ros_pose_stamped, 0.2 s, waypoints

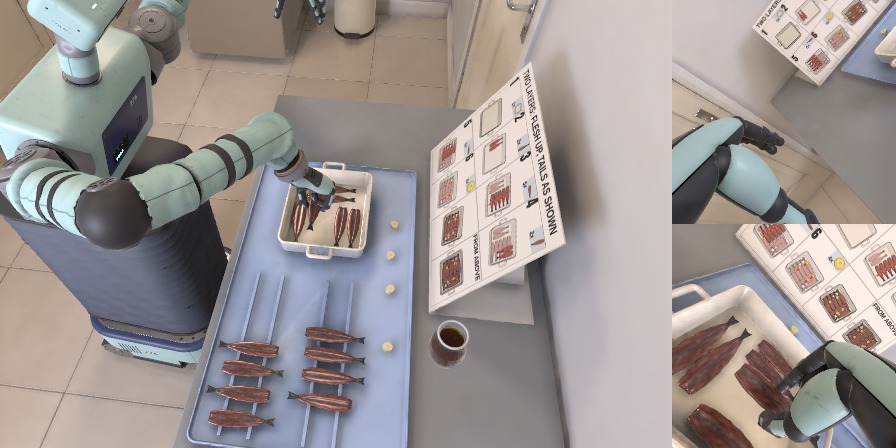R 559 -78 68, -14 -2 -99, 99 7 -14, 12, tips 13 22 104, 13 56 105, 5 37 58. L 434 323 224, 0 0 -100, -100 0 0, 81, tips 13 10 103, 18 -89 104, 3 -90 105. Base. Camera 725 -654 827, -12 58 -81, 98 20 0
right_pose: {position: {x: 0.5595, y: -0.0783, z: 0.0680}, orientation: {x: -0.680, y: -0.730, z: 0.054, w: 0.045}}
right_gripper: {position: 0.0116}
right_thumb: {thumb_x: 0.0129, thumb_y: 0.0221, thumb_z: 0.1042}
right_index: {index_x: 0.0125, index_y: 0.0561, index_z: 0.1052}
right_middle: {middle_x: 0.0053, middle_y: 0.0365, middle_z: 0.0583}
left_pose: {position: {x: 0.4342, y: 0.3232, z: 0.2245}, orientation: {x: 0.707, y: -0.707, z: -0.001, w: 0.001}}
left_gripper: {position: 0.0806}
left_thumb: {thumb_x: 0.0128, thumb_y: 0.0103, thumb_z: 0.1033}
left_index: {index_x: 0.0178, index_y: -0.0891, index_z: 0.1042}
left_middle: {middle_x: 0.0034, middle_y: -0.0896, middle_z: 0.1052}
base: {forward: 0.0000, left: 0.0000, turn_left: 0.000}

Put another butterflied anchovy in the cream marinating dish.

right_pose: {position: {x: 0.5595, y: -0.0764, z: 0.0675}, orientation: {x: -0.680, y: -0.730, z: 0.052, w: 0.045}}
right_gripper: {position: 0.0000}
right_thumb: {thumb_x: 0.0130, thumb_y: 0.0258, thumb_z: 0.1035}
right_index: {index_x: 0.0126, index_y: 0.0529, index_z: 0.1045}
right_middle: {middle_x: 0.0052, middle_y: 0.0365, middle_z: 0.0582}
left_pose: {position: {x: 0.4341, y: 0.3231, z: 0.2247}, orientation: {x: 0.707, y: -0.707, z: -0.001, w: 0.001}}
base: {forward: 0.0000, left: 0.0002, turn_left: 0.000}
